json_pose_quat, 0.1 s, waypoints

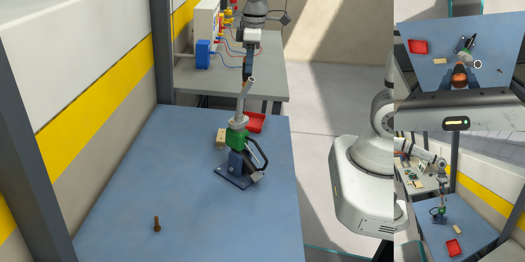R 462 -85 395, 1 0 -100, -9 100 0, 32. Base. Camera 383 816 744, 22 -81 -55, -97 -26 0
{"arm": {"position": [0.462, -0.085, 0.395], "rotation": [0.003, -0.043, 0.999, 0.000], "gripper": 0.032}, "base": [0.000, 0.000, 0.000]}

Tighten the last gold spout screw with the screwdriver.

{"arm": {"position": [0.462, -0.085, 0.393], "rotation": [0.000, -0.035, 0.999, 0.000], "gripper": 0.023}, "base": [-0.001, 0.000, 0.000]}
